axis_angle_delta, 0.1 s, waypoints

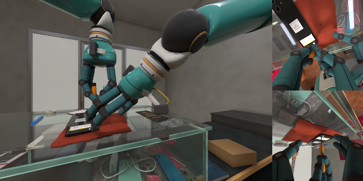R 439 -64 47, 56 46 -69, -64 77 0, 85, tips 0 -51 145, 12 51 147, -12 51 147. L 463 -34 94, 0 4 -100, -44 -90 -3, 0, tips 0 4 145, 12 -6 147, -12 -4 145. Base. Head -22 0. Camera 191 -34 112, 92 -38 0, -38 -92 0

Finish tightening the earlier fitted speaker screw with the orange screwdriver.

right position: 0.0 0.0 0.0; gripper: 8.5; thumb: 0.0 -0.1 0.0; index: 0.0 0.0 0.0; middle: 0.0 0.0 0.0
left position: -0.4 0.3 0.0; rotation: -0.01 0.02 -1.00 26.5; thumb: 0.0 -0.2 0.0; index: 0.0 0.3 -0.1; middle: 0.0 0.0 0.0
head: 0.0 -0.5
